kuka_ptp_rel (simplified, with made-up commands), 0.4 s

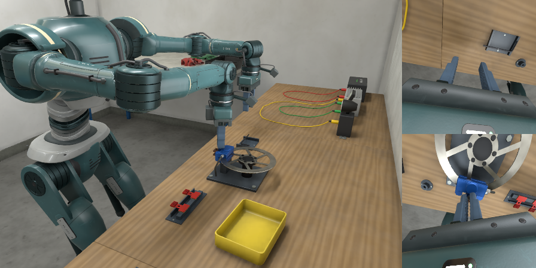R joints 87 10 -93 86 -93 86 -124, 452 22 95, 1 -1 -100, 35 -94 1, 6. L joints 77 60 -76 96 -96 93 -154, 475 335 115, -1 0 -100, -15 -99 0, 44. Torso joints 387. Base. Camera 658 -777 476, -29 87 -39, 95 32 0

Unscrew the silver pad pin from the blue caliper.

R: PTP_REL {A1 0.41, A2 -0.14, A3 -0.50, A4 -0.18, A5 0.50, A6 -0.31, A7 -34.88}
R: GRIP(0.0)
